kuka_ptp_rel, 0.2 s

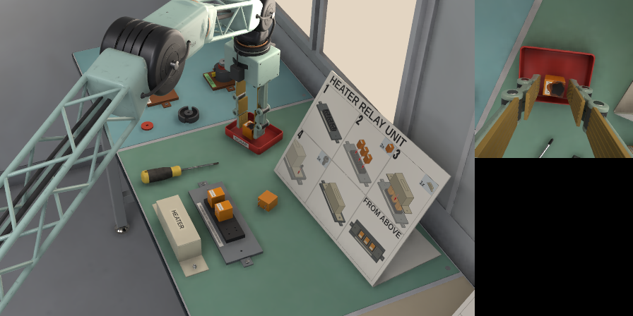R joints 49 72 40 0 68 19, 745 -813 52, 0 1 -100, -93 -37 0, 50. Torso joints 151. Base. Camera -566 -240 1206, 69 -28 -67, -38 -93 0

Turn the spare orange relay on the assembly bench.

PTP_REL {A1 0.04, A2 -1.30, A3 -0.49, A4 0.07, A5 1.98, A6 -0.56}
